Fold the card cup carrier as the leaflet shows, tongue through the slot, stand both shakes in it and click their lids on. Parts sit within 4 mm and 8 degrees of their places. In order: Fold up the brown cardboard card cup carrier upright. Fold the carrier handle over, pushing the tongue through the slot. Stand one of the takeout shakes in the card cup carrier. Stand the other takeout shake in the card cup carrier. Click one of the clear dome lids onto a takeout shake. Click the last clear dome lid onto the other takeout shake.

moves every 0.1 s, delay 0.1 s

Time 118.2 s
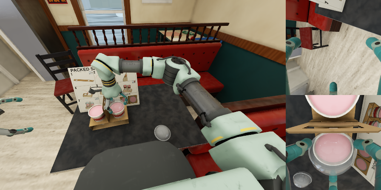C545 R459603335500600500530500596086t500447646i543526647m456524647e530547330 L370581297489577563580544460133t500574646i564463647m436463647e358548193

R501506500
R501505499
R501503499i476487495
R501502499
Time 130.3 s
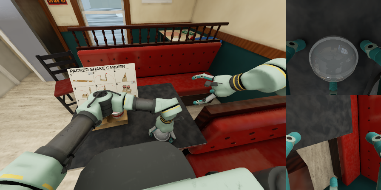C545 R573582341474576559548458577133t500426647i564537647m436537647e639549260 L525636309500600500568500427114t500564646i558467646m444467647e455573310

L499499500t500486500i489506500m510506500
Lt500493500i489506500m510506500e501504499
Lt500499500i495503500m504503500
L499499499t500507500i494503500m506503500
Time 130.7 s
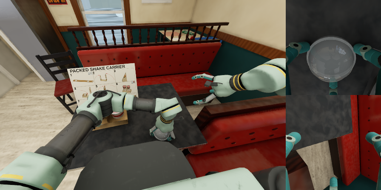C545 R573582341474576559548457577133t500426647i564537647m436537647e640549260 L525636309500600500568500427092t500550647i549472646m453473647e455573310

Lt500499500i487507499m514507499
Lt500491500i477512498m522512497
Lt500488499i477512497m523512496
hold
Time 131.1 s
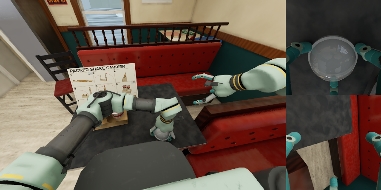C545 R573581341474576559548458577133t500426647i564537647m436537647e640549260 L525636309500600500568500427089t500553647i547475646m455476647e455573310

Lm522509496
hold
Lm520509497
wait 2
L499494499
L499488498
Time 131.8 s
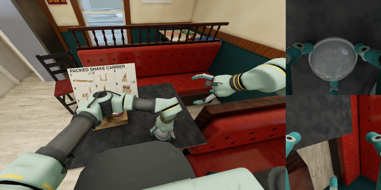C545 R573581341474576559548457577133t500426647i564537647m436537647e640549260 L525636309500600500568500427085t500552647i545476646m457477646e455574310

L496473498
L492458496
L486444495
L482437493e486461507
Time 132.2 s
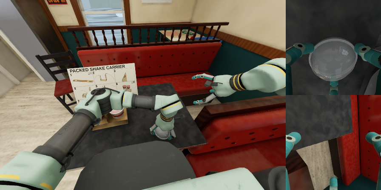C545 R573582341474576559548458577133t500426647i564537647m436537647e639549260 L524629308500600500569500427083t500552647i544477646m458478647e454569311

L480434493e483458506
L479433492i483509497m516508497e485457504
L479432492e484456502
L479431492
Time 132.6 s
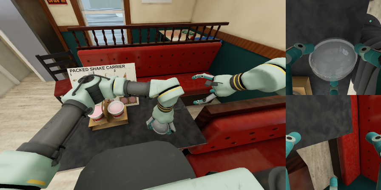C545 R573581341474576559548458577133t500426647i564537647m436537647e640549260 L519608307500600500569500427083t500552647i543477646m459478647e449555313

R499499499 L479432492
L479433492
L480433491
L480432491e486454491
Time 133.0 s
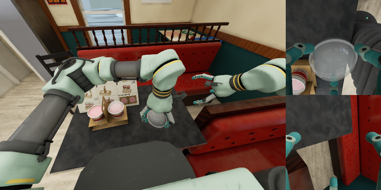C545 R573582341474576559548457577133t500426647i564537647m436537647e640549260 L512586304500600500568500427083t500552647i543477646m459478646e443540313

L479432492
L478433492i484510497m515509497
L473435493
L467439495
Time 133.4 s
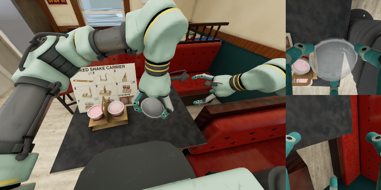C545 R573582341474576559548458577133t500426647i564537647m436537647e640549260 L505564302500600500568500427083t500552647i543477646m459478646e438524309

L457448499
L447459503e454474479
L439474507
L434486510
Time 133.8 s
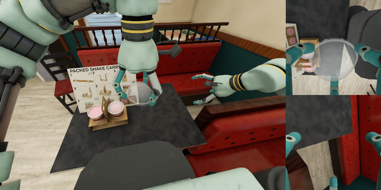C545 R573582341474576559548457577133t500426647i564537647m436537647e639549260 L493547302500600500568500427083t500552646i543478646m459479646e426511302

L431494512
L431497513
L431498512
L431499512e447504469
